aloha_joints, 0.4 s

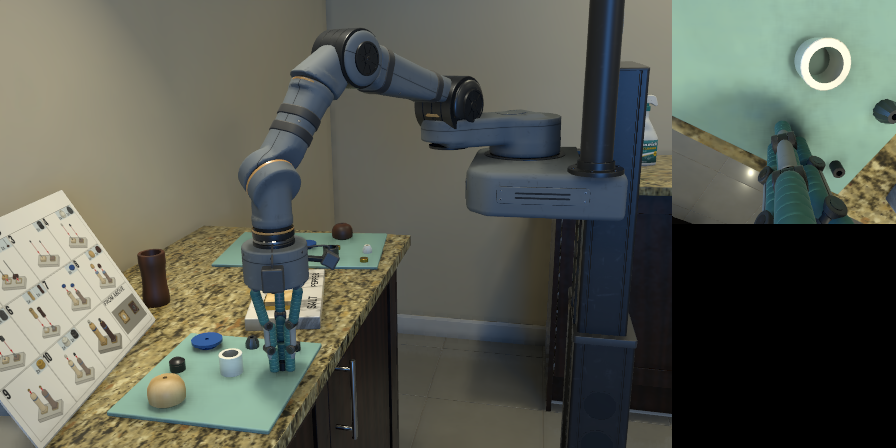R joints -28 -34 63 79 -11 44 -28, 409 460 23, 0 0 -100, 98 -20 0, 13. Torso joints 918. Base. Camera 35 1336 512, 29 -92 -27, -96 -29 -4
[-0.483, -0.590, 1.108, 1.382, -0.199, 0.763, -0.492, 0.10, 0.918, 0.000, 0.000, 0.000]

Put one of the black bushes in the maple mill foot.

[-0.479, -0.594, 1.086, 1.394, -0.202, 0.773, -0.496, 0.05, 0.918, 0.000, 0.000, 0.000]
